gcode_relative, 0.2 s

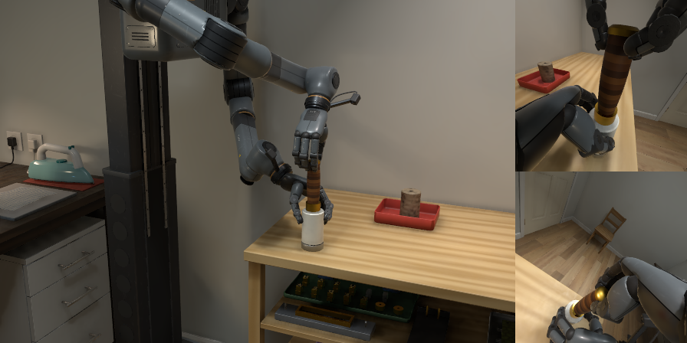R 476 -10 228, 1 0 -100, 11 -99 0, 21, tips 17 28 123, 25 65 125, 6 65 125, -14 60 121. L 473 -6 83, 43 -51 -74, -77 -64 0, 48, tips 17 -15 123, 26 -79 125, 6 -81 125, -15 -73 121. Base. Camera 1063 -1261 601, -50 82 -28, 86 52 0

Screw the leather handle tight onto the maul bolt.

T1 G91 G1 X-0.8 Y-0.2 Z0.2 A0.1 B0.2 C-0.1 S5.9
T1 M100 (thumb) -1.1 -5.6 2.3
T1 M100 (index) 0.0 3.2 1.2
T1 M100 (middle) 0.0 2.4 0.4
T2 G91 G1 X0.0 Y0.0 Z0.0 A0.0 B0.0 C0.0 S32.8
